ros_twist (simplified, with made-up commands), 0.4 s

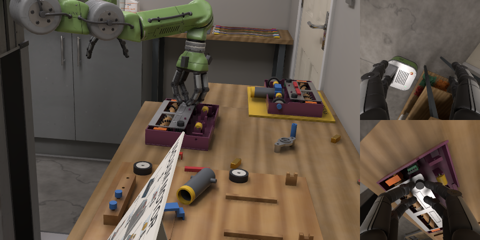R 451 80 65, -7 -12 -99, 85 -52 0, 18, tips 18 -17 147, 18 17 147, -18 15 147, -18 -15 146. L 90 529 85, 0 0 -100, 92 39 0, 126, tips 18 74 147, 18 -74 147, -18 -74 147, -18 74 147. Base. Camera 557 -1329 524, -9 93 -35, 99 11 4

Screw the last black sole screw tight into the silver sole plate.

right_twist: {linear: {x: -0.010, y: 0.009, z: 0.000}, angular: {x: 0.00, y: 0.00, z: -0.81}}
right_gripper: {position: 0.000}
right_thumb: {thumb_x: 0.000, thumb_y: 0.056, thumb_z: -0.030}
right_index: {index_x: 0.000, index_y: -0.081, index_z: -0.048}
right_middle: {middle_x: 0.000, middle_y: -0.077, middle_z: -0.046}
right_ring: {ring_x: 0.000, ring_y: 0.069, ring_z: -0.044}
left_twist: {linear: {x: 0.000, y: 0.000, z: 0.000}, angular: {x: 0.00, y: 0.00, z: 0.00}}
left_gripper: {position: 0.126}
left_thumb: {thumb_x: 0.000, thumb_y: 0.000, thumb_z: 0.000}
left_index: {index_x: 0.000, index_y: 0.000, index_z: 0.000}
left_middle: {middle_x: 0.000, middle_y: 0.000, middle_z: 0.000}
left_ring: {ring_x: 0.000, ring_y: 0.000, ring_z: 0.000}
cmd_vel: {linear: {x: 0.000, y: 0.000}, angular: {z: 0.000}}
